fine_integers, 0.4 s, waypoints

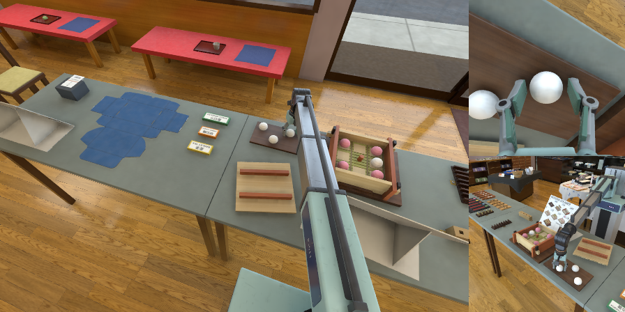R 886 189 29, 0 0 -100, 49 -87 0, 60. Base. Camera 25 195 886, 57 20 -79, 33 -94 0
88624,18905,2911,30345,7977,36,5962,0,0,0

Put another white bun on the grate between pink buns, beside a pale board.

88632,18905,2816,30345,7976,33,3858,2,-1,0
